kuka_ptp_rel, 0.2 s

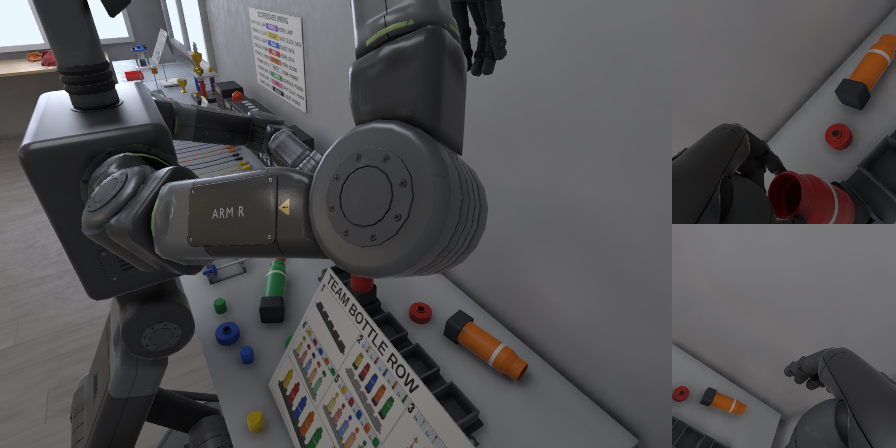R joints 120 56 -59 102 -88 115 -135, 367 -293 631, 0 0 -100, 100 0 0, 96, tips 15 -12 123, 21 106 124, 4 106 125, -13 107 122, -28 104 102. L joints 70 11 -88 105 35 -88 80, 416 -75 199, -1 1 -100, -98 21 1, 24, tips 15 -19 124, 15 -70 125, 6 -45 63, -10 -43 56, -22 -42 51. Torso joints 391. Base. Camera 33 -664 732, 39 73 -56, 88 -48 -1

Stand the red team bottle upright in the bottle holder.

L: PTP_REL {A1 0.30, A2 -1.53, A3 -1.35, A4 -1.29, A5 -0.64, A6 -1.30, A7 -0.76}
L: GRIP(9.2)
